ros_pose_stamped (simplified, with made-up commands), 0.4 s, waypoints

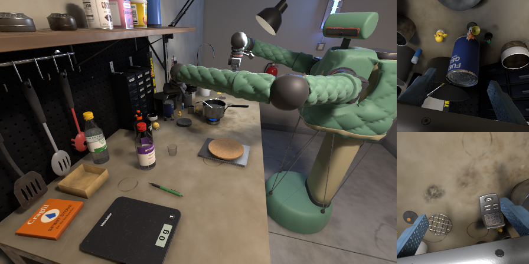R 632 111 219, 0 0 -100, 0 100 0, 110. L 955 346 130, 40 -41 -82, 72 70 0, 80. Camera 563 1293 506, 20 -84 -50, -97 -25 2
right_pose: {position: {x: 0.6316, y: 0.1110, z: 0.2189}, orientation: {x: -0.001, y: -1.000, z: 0.001, w: 0.001}}
right_gripper: {position: 0.1100}
left_pose: {position: {x: 0.9554, y: 0.3465, z: 0.1301}, orientation: {x: 0.370, y: 0.879, z: -0.117, w: 0.278}}
left_gripper: {position: 0.0796}

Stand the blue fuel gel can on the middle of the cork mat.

right_pose: {position: {x: 0.6320, y: 0.1105, z: 0.2188}, orientation: {x: 0.000, y: -1.000, z: 0.001, w: 0.001}}
left_pose: {position: {x: 0.9731, y: 0.3320, z: 0.1138}, orientation: {x: 0.369, y: 0.879, z: -0.117, w: 0.278}}
